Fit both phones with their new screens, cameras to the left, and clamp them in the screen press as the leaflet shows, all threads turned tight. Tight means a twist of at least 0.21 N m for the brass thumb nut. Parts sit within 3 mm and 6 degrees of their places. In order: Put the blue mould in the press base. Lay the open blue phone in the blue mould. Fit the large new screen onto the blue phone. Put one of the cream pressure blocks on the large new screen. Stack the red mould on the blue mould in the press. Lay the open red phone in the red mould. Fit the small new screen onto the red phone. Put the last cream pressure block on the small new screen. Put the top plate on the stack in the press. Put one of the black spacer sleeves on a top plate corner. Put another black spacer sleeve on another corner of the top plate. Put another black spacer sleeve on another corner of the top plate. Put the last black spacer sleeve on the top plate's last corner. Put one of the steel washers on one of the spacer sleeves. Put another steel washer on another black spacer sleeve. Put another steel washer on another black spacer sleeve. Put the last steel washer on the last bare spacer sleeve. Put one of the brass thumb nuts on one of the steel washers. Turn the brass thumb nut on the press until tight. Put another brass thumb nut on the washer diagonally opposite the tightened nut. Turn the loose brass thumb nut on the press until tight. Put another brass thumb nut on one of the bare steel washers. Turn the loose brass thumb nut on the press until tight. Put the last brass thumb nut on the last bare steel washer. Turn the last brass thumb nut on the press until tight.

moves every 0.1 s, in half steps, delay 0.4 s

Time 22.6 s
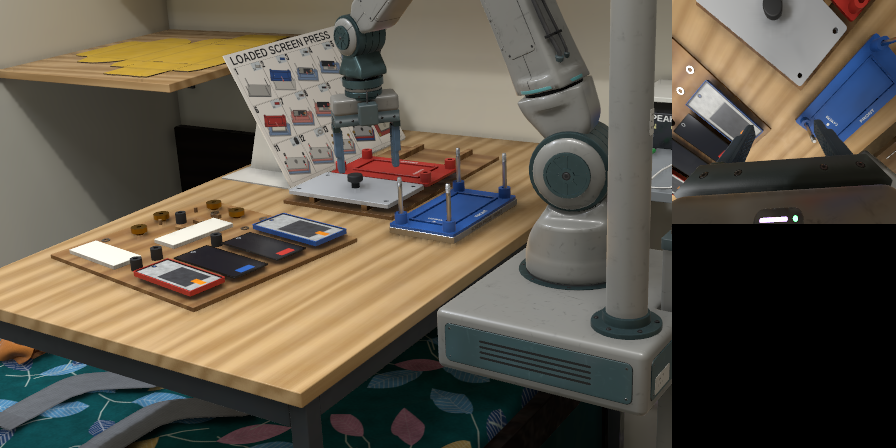C519 R498627686500600503597499525084e543520629

R451522492498472499500
R478510496500486500500
hold
R500500500
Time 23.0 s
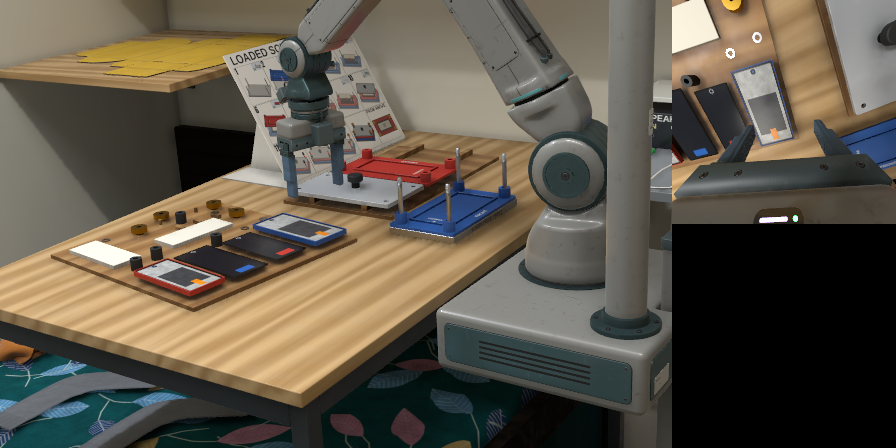C519 R479635683500600501579500561084e532526633

hold
R500504500
R501520498
R501540496
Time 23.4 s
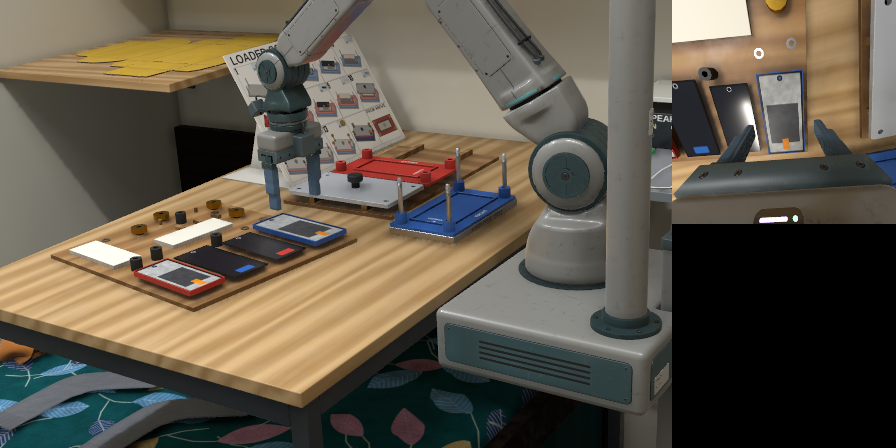C519 R472638681500600500570500572084e528529635

R500552497
R501550498
R500536500
R500524500
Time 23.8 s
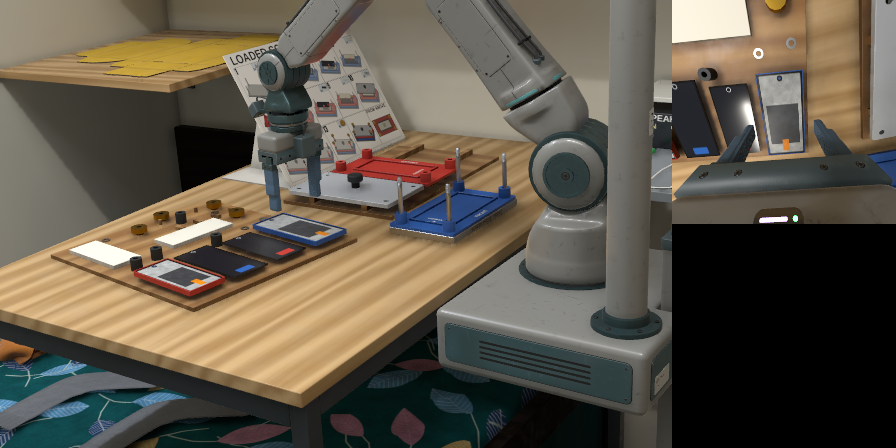C519 R472639681500600500570500571084e527529635

hold
hold
hold
R500500500500500500460
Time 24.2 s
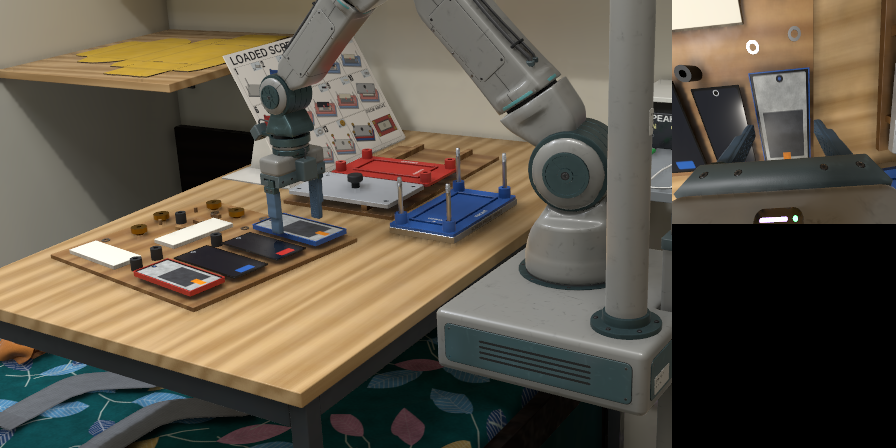C519 R472649681500600500570500571084e523533638

R500500500500500500460
R502500501500500500460
R500500500500500500490
R500500500500500500490
